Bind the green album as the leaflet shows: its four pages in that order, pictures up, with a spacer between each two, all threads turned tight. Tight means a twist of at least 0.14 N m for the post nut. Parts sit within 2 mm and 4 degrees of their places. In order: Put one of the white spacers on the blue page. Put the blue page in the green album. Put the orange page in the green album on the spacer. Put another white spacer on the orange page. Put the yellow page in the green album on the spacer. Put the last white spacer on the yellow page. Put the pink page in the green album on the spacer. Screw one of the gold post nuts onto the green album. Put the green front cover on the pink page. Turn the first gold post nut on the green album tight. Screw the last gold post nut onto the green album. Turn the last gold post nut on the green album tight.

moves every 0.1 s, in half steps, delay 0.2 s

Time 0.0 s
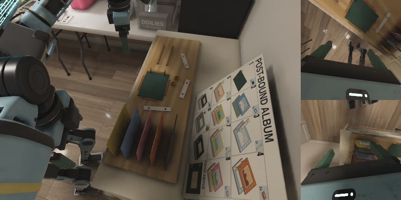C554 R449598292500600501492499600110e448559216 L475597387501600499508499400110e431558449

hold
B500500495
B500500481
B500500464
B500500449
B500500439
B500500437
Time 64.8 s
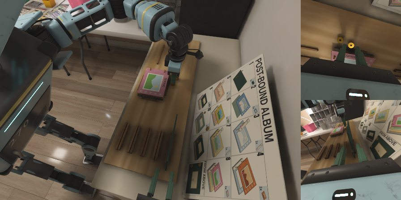C554 R506633281528517595596502472033e418625203 L523642378500600500472500404028e467580431

R509506527 L497526501
R510506529 L499526502
R508504526 L500522500
R506502520 L500518500
R504502511 L500510500
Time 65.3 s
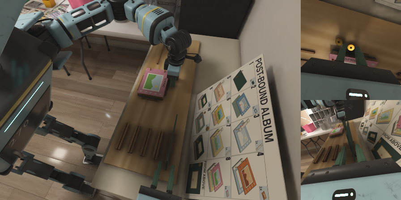C554 R507634287528516595596501472028e420626205 L522648378500600500472500404028e467582431

hold
hold
R500500500500500500490
hold
hold
hold
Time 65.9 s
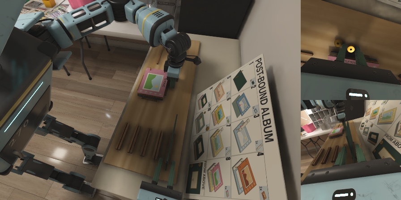C554 R508634289528516595596501472021e421627207 L522650378500600500472500404028e467583431

R500500500500500500482 L500500500500500500472
hold
hold
hold
hold
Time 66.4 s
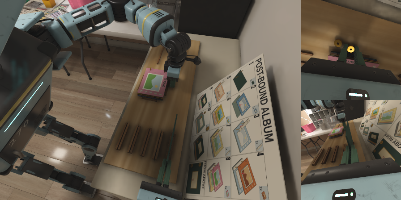C554 R508634289528516595596501472003e421627207 L522650378500600500472500404021e467583431

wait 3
R500498500 L500496500
R500484500 L500482500
R501464498 L501462503
R501440498 L506442516
R502424501502500501500 L511432536
R506410516503502508500 L519450567e479484525
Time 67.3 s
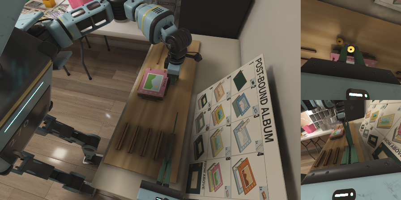C554 R508629289528516595596501472003e422625206 L523644379500600500472500404020e467581432

R509406533503502517500e529436499 L520478592e475494534
R510414549503502526500 L500494602e461504550
R510430558507504532500 L470496594e448510562
R504454562507506537500 L439496573e437512567
R495476562507506537500 L424498548e435514562
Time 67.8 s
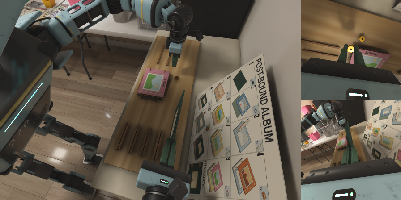C554 R510606297526518595594517471003e428611206 L524635400500600500472500404020e460579440

R488496563507504537500 L434500531e447512546
R484506561507504537500 L456500519499500502500
R482516560507504537500 L478500509
R481516562506504538500
R482516560507504537500
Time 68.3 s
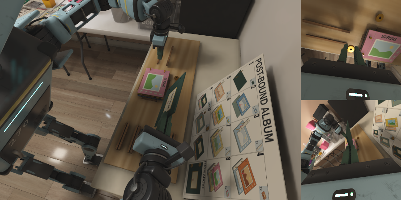C554 R507602314523522595581549469003e435602211 L509635410500600500472500404020e445582453

R480516561507506537500
R480516561507506537500
R480516561507504537500
R480516561507504537500
R481516562507504537500
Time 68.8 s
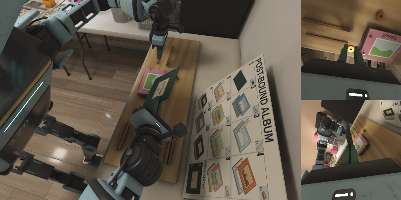C554 R501607330519524595557576469003e440597217 L508635410500600500472500404020e445582454

R482518560507504537500
R485522559506504538500
R489528559507504537500
R494538559507504537500
R500548555507506537500
